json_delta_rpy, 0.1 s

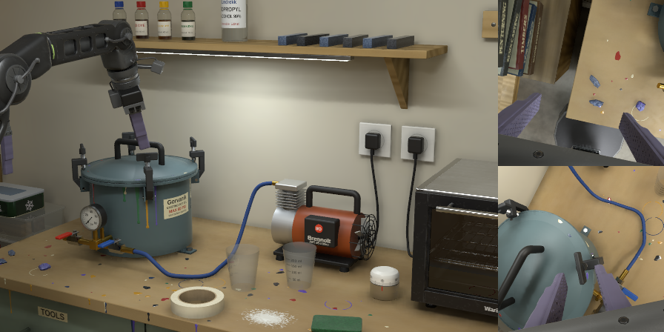R 662 -191 310, 34 0 -94, -67 -70 -24, 41. L 549 199 226, 0 0 -100, 0 -100 0, 110. Camera -784 -1291 663, 85 48 -23, 49 -87 -1

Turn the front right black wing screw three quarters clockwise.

{}
